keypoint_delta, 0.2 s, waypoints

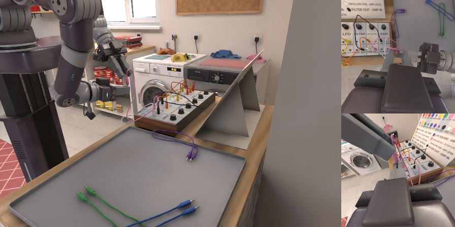R -176 262 793, 68 20 71, 72 1 -69, 2. L -178 204 809, 47 76 -44, -68 0 -73, 25. Base. Camera 1286, -1 42 91, 100 3 0

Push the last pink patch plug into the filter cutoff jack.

R500499500505503496498502502 L512516490500500500500500501 B500499500
